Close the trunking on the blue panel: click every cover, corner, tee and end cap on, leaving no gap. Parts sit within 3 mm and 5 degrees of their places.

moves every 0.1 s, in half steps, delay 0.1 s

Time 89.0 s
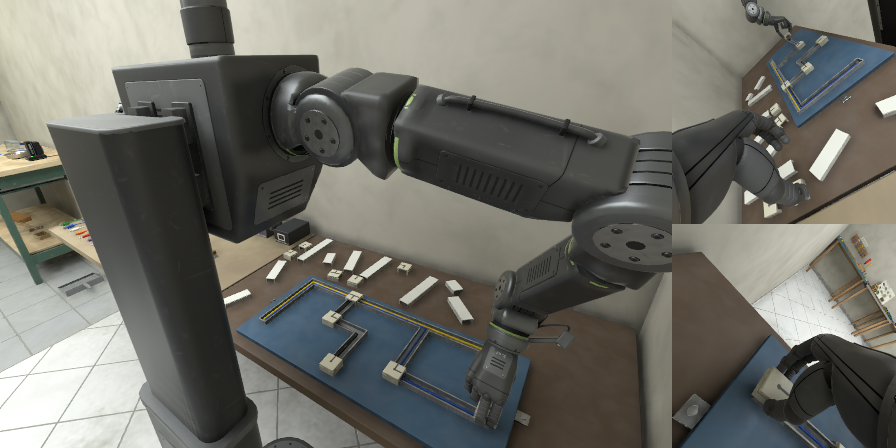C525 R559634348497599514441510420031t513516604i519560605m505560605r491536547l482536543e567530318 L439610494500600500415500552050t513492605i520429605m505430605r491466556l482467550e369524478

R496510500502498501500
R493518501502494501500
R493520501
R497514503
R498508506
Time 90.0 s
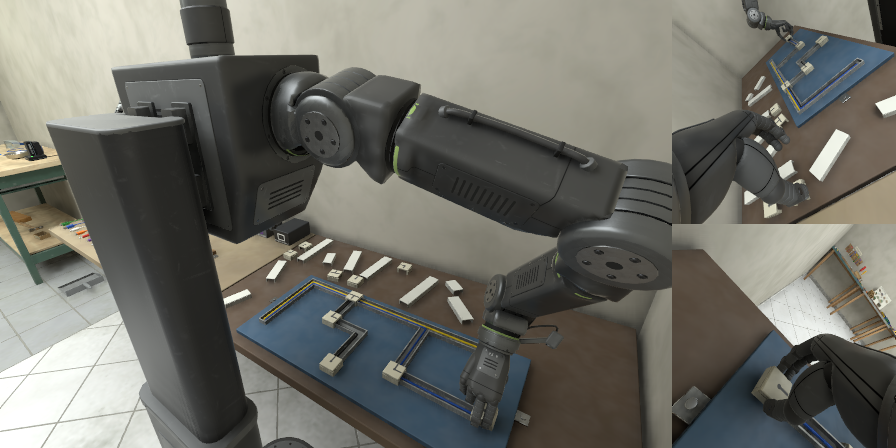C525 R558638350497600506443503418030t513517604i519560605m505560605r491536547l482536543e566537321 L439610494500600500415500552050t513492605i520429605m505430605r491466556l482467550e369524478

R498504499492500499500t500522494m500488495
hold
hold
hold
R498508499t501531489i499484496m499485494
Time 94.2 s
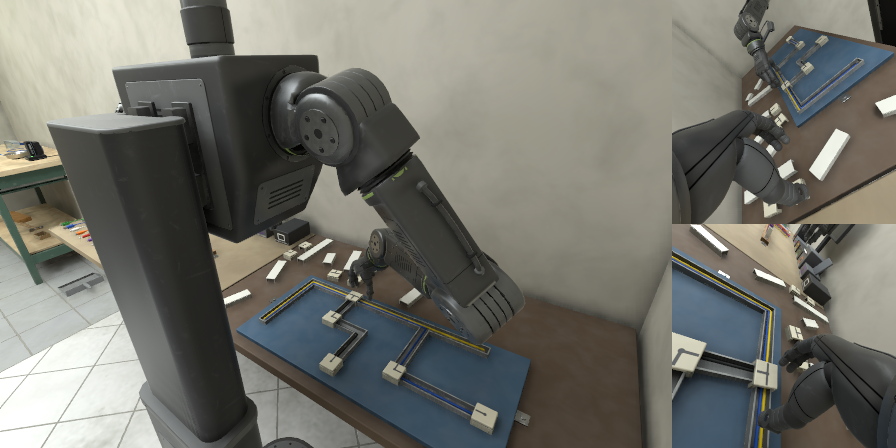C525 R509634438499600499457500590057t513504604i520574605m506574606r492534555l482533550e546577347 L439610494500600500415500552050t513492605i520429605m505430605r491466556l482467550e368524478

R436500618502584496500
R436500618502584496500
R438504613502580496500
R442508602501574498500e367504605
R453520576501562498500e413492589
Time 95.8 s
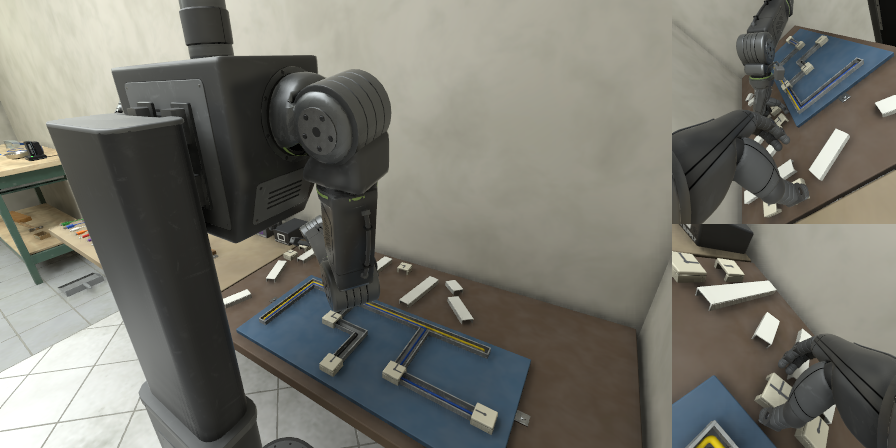C525 R490641473500600500542500591048t513509604i520569605m506570606r492534555l482533550e504588379 L439610495500600500415501552050t513492605i520429605m505430605r491466556l482467550e368524478

Ri500495500m500495500
R501500498t500504500i500495500m500494500
Rt500504500i500495500m500494500
Rt500504500i500495500m500494500
Rt500504500i500495500m500494500
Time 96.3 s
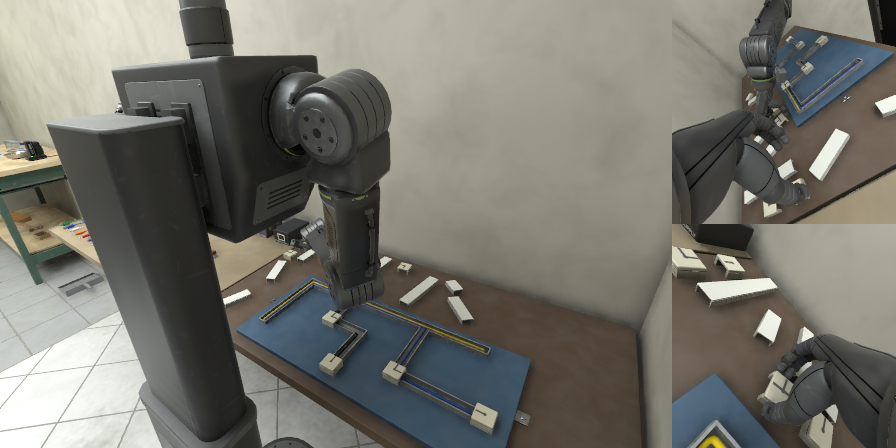C525 R490642473500600500542500591035t513514604i520562605m506562606r492534555l482533550e504588380 L438610494500600500415501552050t513492605i520429605m505430605r491466556l482467550e368524478

Rt500499500i500495500m500499500
Rt500508499i499497499m500496498r500500499
Rt501518496i499494498m499493497r500500498l500500498
R499498497t502526493i499491497m499490496l501500498
R499490497t502524494r500500497
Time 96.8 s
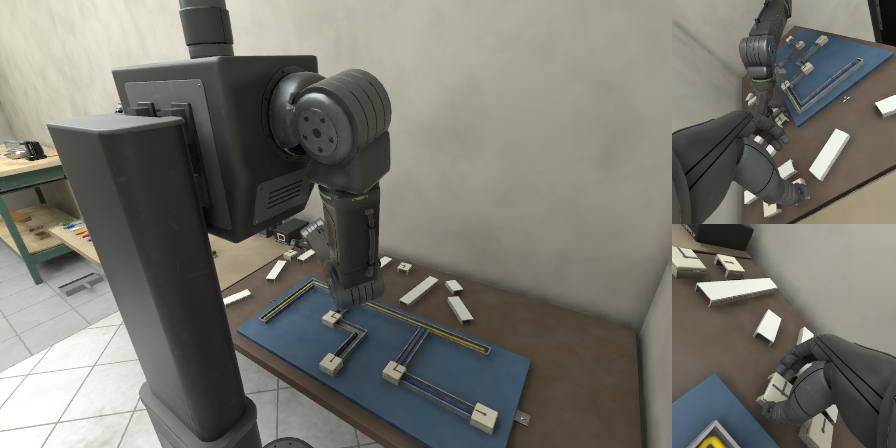C525 R491642473500600500542500591032t513515605i520559605m505559605r492534555l482533550e504588380 L439610494500600500415501552050t513492605i520429605m505430605r491466556l482467550e368524478

R499480497i499489497m500488496l501500498e516498504
R502466496r500500498e529496508
R504456495500496500500r500500498l500500498e544494510
R512452488500480500500e567492500
R522458474500460500500i499489498r500500498l500500498e585492483
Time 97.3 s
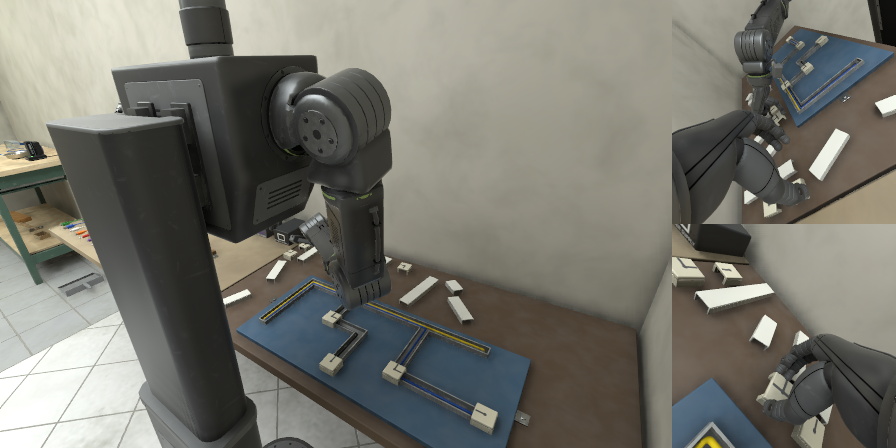C525 R491638473500600501542499591031t513516604i520559605m506559605r492534551l482533546e508588380 L438610495500600500415501552050t513492605i520429605m505430605r491466556l482467550e368524478

R536470456500440500500e609486463
R546480441499428502500r500500498l500501498e616482446
R554490432499420502500e623470443
R558494429500416500500
R560498430500416500500r500501499l500501499
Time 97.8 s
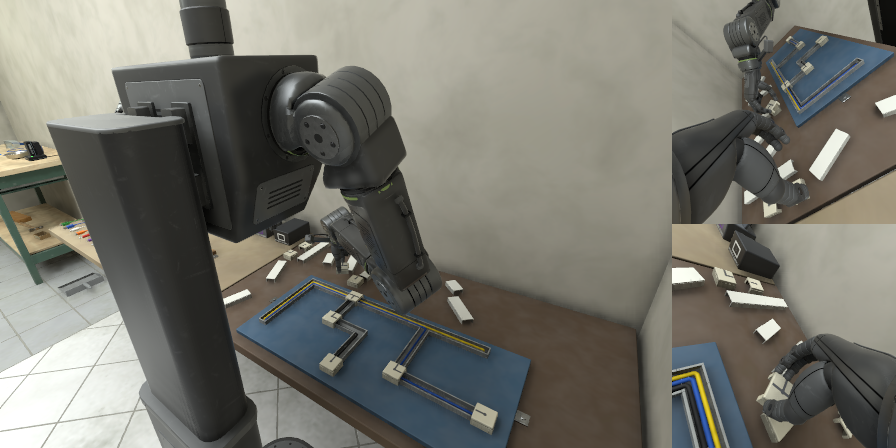C525 R498632464500600500502500600031t513516604i520559605m506559605r492534549l482534544e530585372 L439610494500600500415501552050t513492605i520429605m505430605r491466556l482467550e368524478

R560498428500416500500
R560498428499416502500
R560498428499416502500
R562498430499416502500r500501499
R562498430499418502500
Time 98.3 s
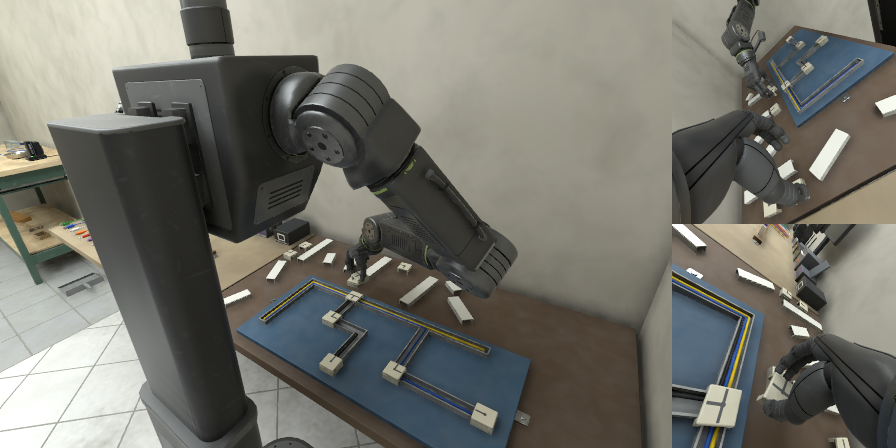C525 R511632448501600500439500579031t513516604i520559605m506559605r492534548l482535543e558567365 L439610494500600500415501552050t513492605i520429605m505430605r491466556l482467550e368524478

R562498430502418501500
R560498430504416502500
R558498429506416500500
R558498429506416500500
R558498429507416499500
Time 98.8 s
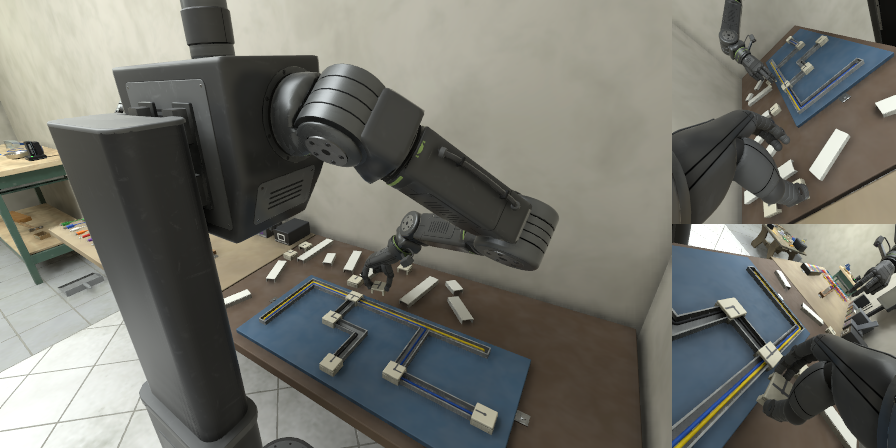C525 R522632435500600502407500536031t513516604i520559605m506559605r492535547l482535543e565559363 L439610494500600500415500552050t513492605i520429605m505430605r491466556l482467550e368524478

R560498430507416499500
R560500430508416497500e515476500
R558500429508416497500e517472501
R560500430507416494500e523460507
R558500429507416494500e526450511
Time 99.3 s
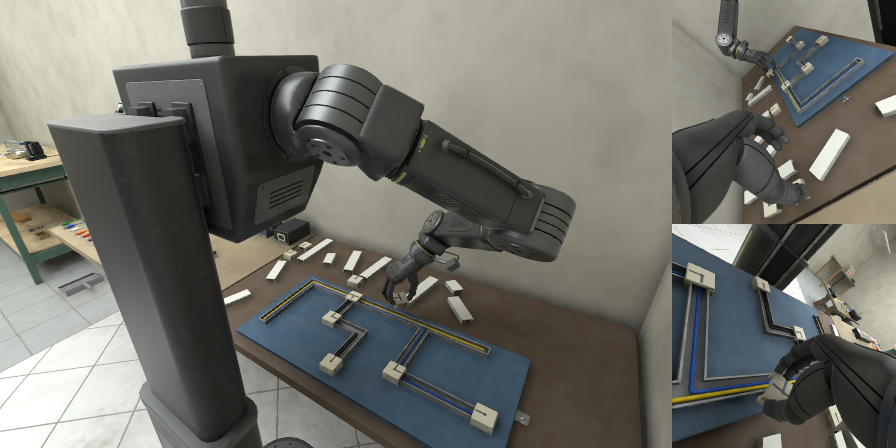C525 R536631419499600509405501470031t513516604i520559605m506559605r492535547l482535543e569552361 L439610494500600500415500552050t513492605i520429605m505430605r491466556l482467550e368524478

R556502432508420492500e527446513
R552506437508426492500e523450512
R540512450505440493500e516462513
R531514463504452495500e508478512
R517512479503470497500
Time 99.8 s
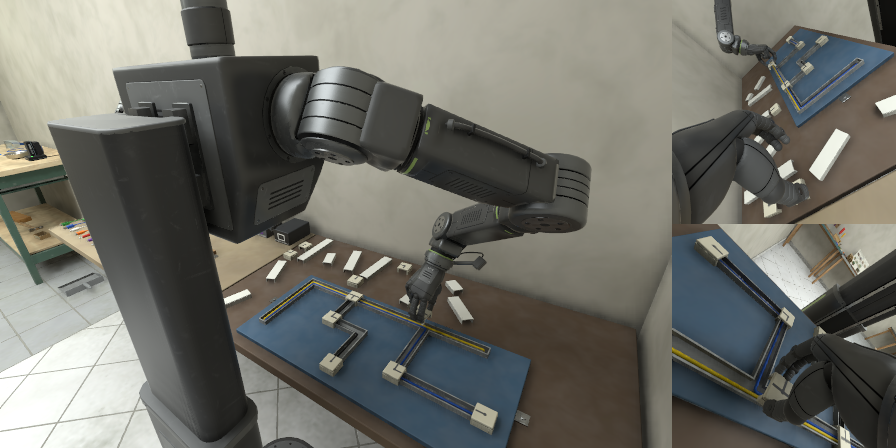C525 R546632407498599513431508428031t513516604i520559605m506559605r492535547l482535543e573544362 L439610494500600500415500552050t513492605i520429605m505430605r491466556l482467550e368524478

hold
hold
hold
Rm499489497r499501500
R499500497
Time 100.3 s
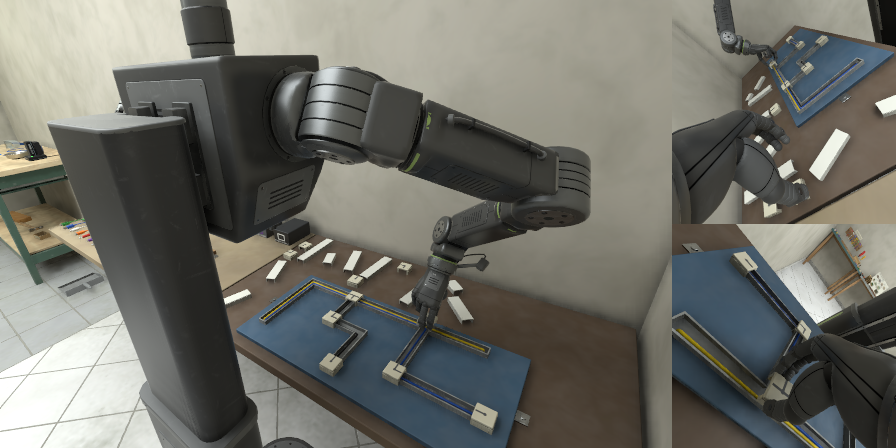C525 R548634405497599514441509420031t513516604i520559605m506559605r492535547l482535543e574543363 L439610494500600500415500552050t513492605i520429605m505430605r491466556l482467550e368524478

R501508498
R501516498499502497500
R501518498
R500514500
R498508506
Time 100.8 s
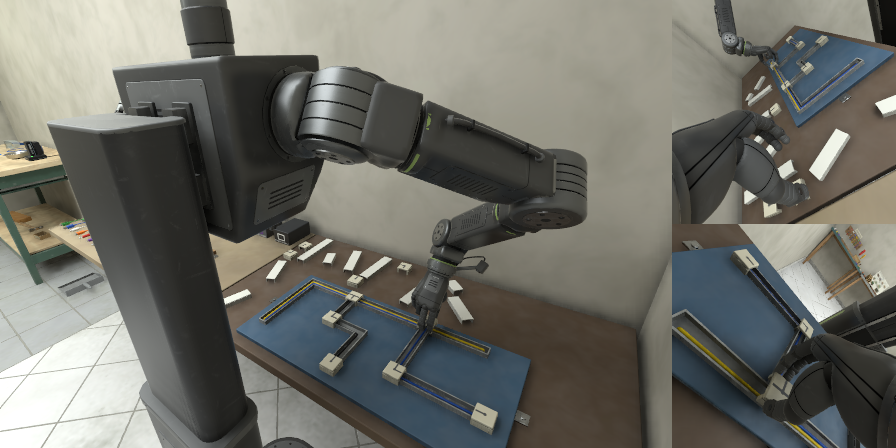C525 R548636405498599513440510420031t513516604i520559605m505559606r491536547l482535543e573544364 L439610494500600500415500552050t513492605i520429605m505430605r491466556l482467550e368524478

R497504512496500498500
R496504514486500498500e492504544
R497506512477500497500e489502563
R500510506477500497500e490500561
R500510500484500498500e490500544
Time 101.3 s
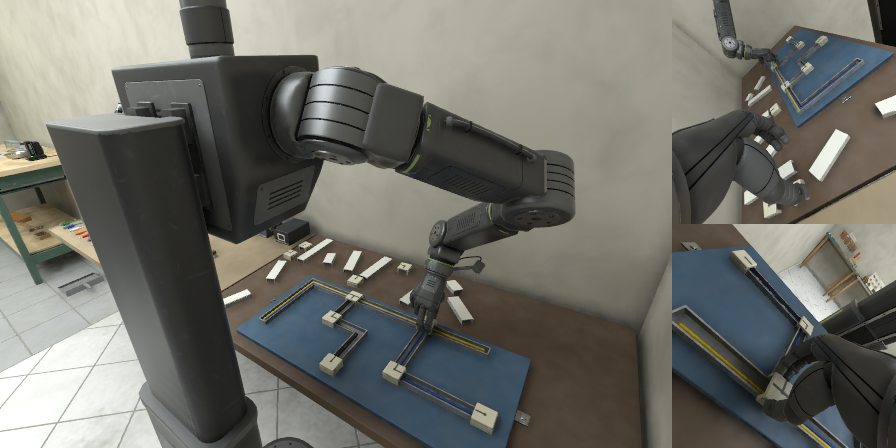C525 R548638407499600505440503420031t513516604i520559605m505559606r491536547l482535543e572545373 L439610494500600500415500552050t513492605i520429605m505430605r491466556l482467550e368524478

hold
R500504496
hold
hold
hold
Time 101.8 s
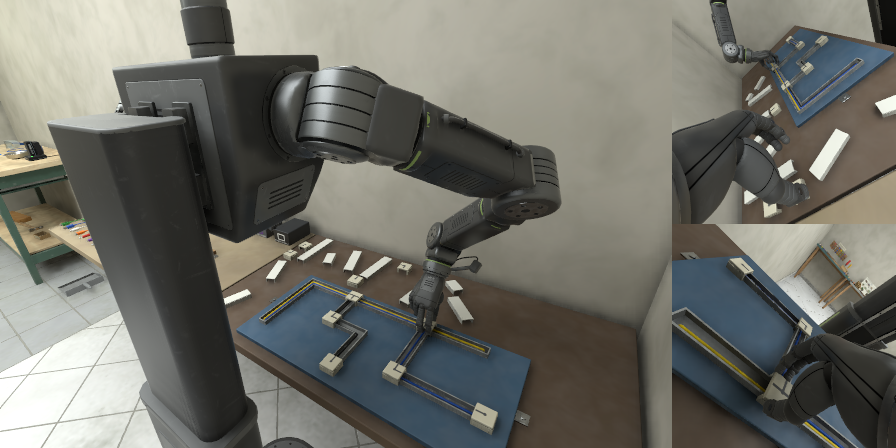C525 R548639406500600499440500420031t513516604i520559605m505559606r491536547l482535543e571545375 L439610494500600500415500552050t513492605i520429605m505430605r491466556l482467550e368524478

R499502497t501512498i499494499m500494498
R499504497t500499500i500499500m500499500e499496513
Ri500501500m500501500e499496513
Rt500499500i500503500m500502500
R501500498t500499500i500504500m500503500
R501494498t500499500i500505500m500503500
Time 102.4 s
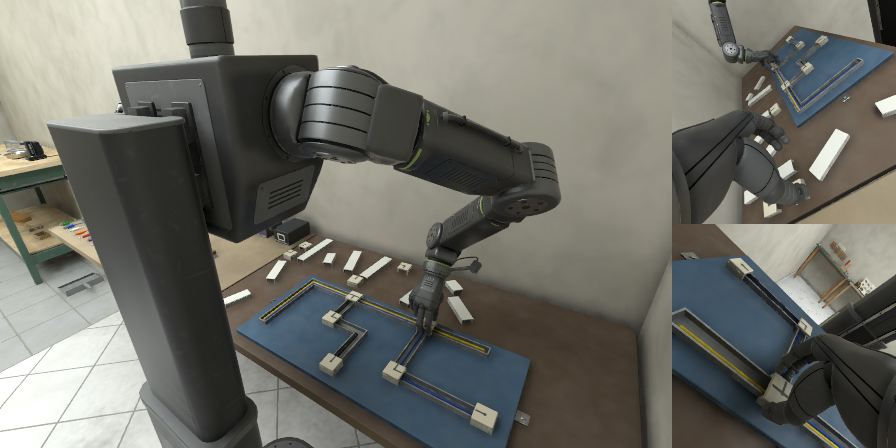C525 R548639406500600499440499420034t513513605i520559605m505561606r491536547l482535543e571544377 L438610494500600500415500552050t513492605i520429605m505430605r491466556l482467550e368524478

R499474497t500493500i500512501m500509500r500498502l500499502e509478499
R501456503t500495500i500510500r501498503
R512460524507500494500t500497500i500506500r500499505l501498505
R522482546512500492500i500501500r500499504l500499502
R521506543512500492500t500501500i500499500m500500499
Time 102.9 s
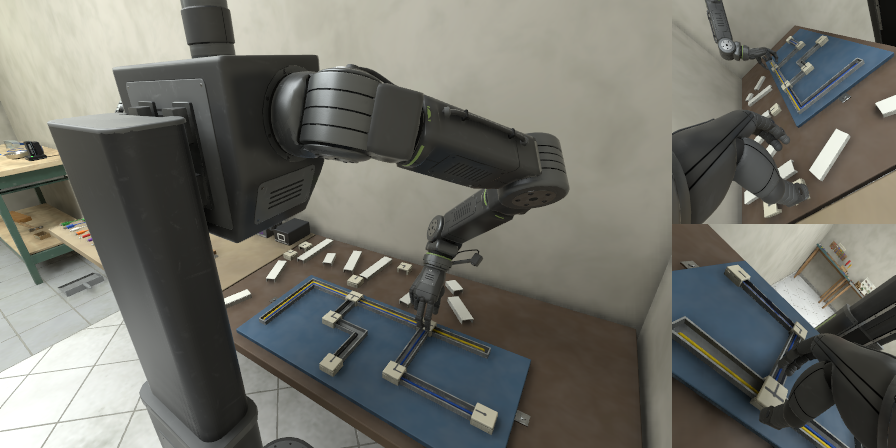C525 R549633409502600501440502420050t513508605i520571605m505570606r492534551l482533546e573539377 L439610494500600500415500552050t513492605i520429605m505430605r491466556l482467550e368524478

R513520525r500500502l500500501
R504526506r500500502
R500528500
R499526497r500500502l501500501
R501528498l500500501
